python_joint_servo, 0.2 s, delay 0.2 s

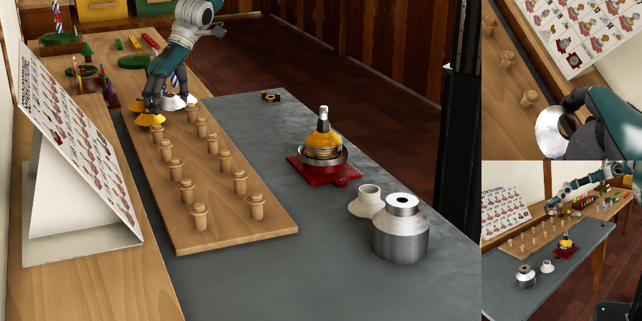R joints 39 69 -58 80 66 -32 14, 566 -446 117, 4 -1 -100, 100 0 4, 72, tips 15 5 125, 23 93 125, 6 92 125, -10 41 64, -22 39 57. Torso joints 824. Base. Camera 1467 656 615, -65 -63 -42, -68 73 -4
arm.servo_j([0.672, 1.206, -1.015, 1.388, 1.153, -0.555, 0.249])
arm.gripper.move(0.072)
arm.move_thumb(0.015, 0.005, 0.125)
arm.move_index(0.023, 0.093, 0.125)
arm.move_middle(0.006, 0.092, 0.125)
arm.move_ring(-0.010, 0.041, 0.064)
arm.move_little(-0.022, 0.039, 0.057)
torso.move(0.824)
base.move(0.000, 0.000, 0.000)

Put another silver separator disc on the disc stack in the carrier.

arm.servo_j([0.594, 1.255, -0.973, 1.748, 0.802, -0.706, 0.712])
arm.gripper.move(0.057)
arm.move_thumb(0.015, 0.007, 0.125)
arm.move_index(0.023, 0.091, 0.125)
arm.move_middle(0.006, 0.091, 0.125)
arm.move_ring(-0.010, 0.040, 0.064)
arm.move_little(-0.021, 0.039, 0.058)
